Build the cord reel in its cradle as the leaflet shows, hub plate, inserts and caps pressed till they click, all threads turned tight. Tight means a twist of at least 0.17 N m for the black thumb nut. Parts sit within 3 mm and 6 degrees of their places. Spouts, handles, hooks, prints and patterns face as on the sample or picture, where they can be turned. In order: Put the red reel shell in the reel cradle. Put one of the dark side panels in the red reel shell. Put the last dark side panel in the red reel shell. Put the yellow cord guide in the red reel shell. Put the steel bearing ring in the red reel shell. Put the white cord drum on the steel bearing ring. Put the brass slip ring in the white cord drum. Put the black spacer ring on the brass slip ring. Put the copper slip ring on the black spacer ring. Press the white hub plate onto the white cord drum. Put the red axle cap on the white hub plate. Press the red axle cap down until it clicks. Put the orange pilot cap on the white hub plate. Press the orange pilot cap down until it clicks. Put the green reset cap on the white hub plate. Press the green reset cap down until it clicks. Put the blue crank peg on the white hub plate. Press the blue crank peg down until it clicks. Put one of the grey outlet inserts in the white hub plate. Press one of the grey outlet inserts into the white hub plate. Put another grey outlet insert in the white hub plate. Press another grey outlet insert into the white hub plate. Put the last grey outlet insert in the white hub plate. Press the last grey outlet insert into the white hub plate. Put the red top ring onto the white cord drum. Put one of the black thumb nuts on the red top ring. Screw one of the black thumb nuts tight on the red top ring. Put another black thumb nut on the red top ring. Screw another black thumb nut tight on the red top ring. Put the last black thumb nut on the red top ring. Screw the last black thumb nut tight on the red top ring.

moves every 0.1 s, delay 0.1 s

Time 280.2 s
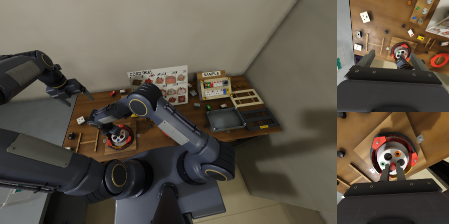C560 R415676308500600500594500465018e480574302 L385620332500600500594500534100e412535263

R501503500
R502504499
R502505499
R501504499
R501502499
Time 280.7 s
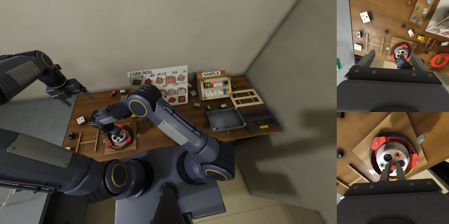C560 R415678308500600500594500465018e480575302 L385620332500600500594500534100e412535263

hold
hold
R501501499500500500510
R501501499500500500507
hold
hold
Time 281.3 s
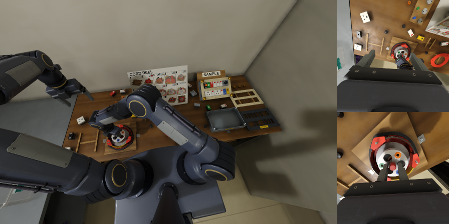C560 R415679308500600500594500465028e479575302 L385620332500600500594500534100e412535263

hold
hold
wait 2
R501495500
R501491499
R501489499
